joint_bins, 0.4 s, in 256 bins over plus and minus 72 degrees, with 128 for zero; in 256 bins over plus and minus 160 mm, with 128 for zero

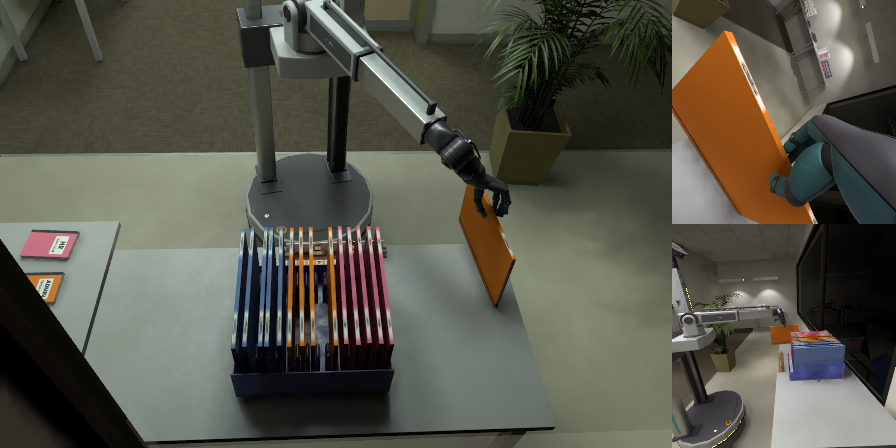R joints -17 88 309 -143 61 82, 864 345 240, 42 4 -91, -10 100 0, 20, tips 15 30 122, 21 65 123, 4 65 123, -13 66 120, -28 70 108. Torso joints 713. Base. Camera 1735 -359 1359, -62 18 -76, 24 97 3

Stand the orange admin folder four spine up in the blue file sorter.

128 128 129 128 128 128 57 128 128 128 128 128 128 128 128 128 128 128 128 128 127 128 128 128 128 128
